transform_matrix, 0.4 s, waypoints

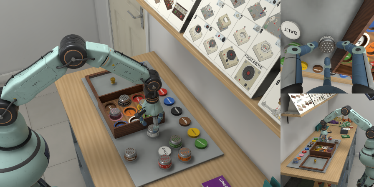R 582 -136 938, -1 1 -100, 17 99 1, 57, tips 0 -37 146, 31 19 147, -31 18 146. Base. Camera 123 -1206 2052, 28 73 -62, 92 -39 -5
matrix: -0.986 0.166 -0.009 0.582 0.166 0.986 0.009 -0.136 0.010 0.008 -1.000 0.938; gripper: 0.057; thumb: 0.000 -0.037 0.146; index: 0.031 0.019 0.147; middle: -0.031 0.018 0.146
base: 0.000 0.000 0.000

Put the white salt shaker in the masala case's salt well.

matrix: -0.986 0.166 -0.007 0.582 0.166 0.986 0.008 -0.136 0.008 0.007 -1.000 0.922; thumb: 0.000 -0.037 0.147; index: 0.032 0.019 0.147
